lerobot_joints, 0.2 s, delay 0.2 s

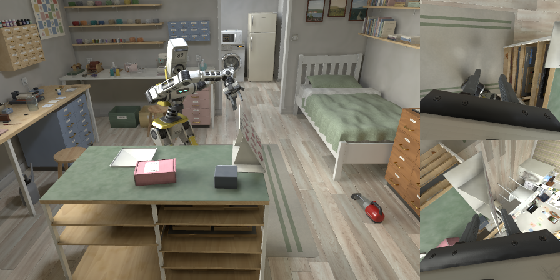R joints 122 -18 -110 57 -95 82 133, 559 101 1101, 70 -22 -68, 66 56 50, 47. L joints 132 76 -124 131 -90 80 -97, 368 292 961, 26 0 -97, 49 -86 13, 41. Torso joints 360. Base. Camera 1789 -1335 1704, -66 62 -42, 70 72 -3
{"right_j1.pos": 122.5, "right_j2.pos": -17.8, "right_j3.pos": -109.9, "right_j4.pos": 56.8, "right_j5.pos": -94.7, "right_j6.pos": 82.3, "right_j7.pos": 132.9, "right_grip.pos": 43, "left_j1.pos": 131.7, "left_j2.pos": 76.3, "left_j3.pos": -123.9, "left_j4.pos": 131.2, "left_j5.pos": -90.3, "left_j6.pos": 80.0, "left_j7.pos": -96.6, "left_grip.pos": 37, "t1.pos": 359.6, "forward.pos": 0.0, "left.pos": 0.0, "turn_left.pos": 0.0}

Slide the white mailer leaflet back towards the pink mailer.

{"right_j1.pos": 116.6, "right_j2.pos": -18.9, "right_j3.pos": -113.5, "right_j4.pos": 50.5, "right_j5.pos": -97.5, "right_j6.pos": 78.2, "right_j7.pos": 130.4, "right_grip.pos": 32, "left_j1.pos": 131.7, "left_j2.pos": 76.2, "left_j3.pos": -123.9, "left_j4.pos": 131.2, "left_j5.pos": -90.3, "left_j6.pos": 80.0, "left_j7.pos": -96.6, "left_grip.pos": 37, "t1.pos": 359.6, "forward.pos": 0.0, "left.pos": 0.0, "turn_left.pos": 0.0}
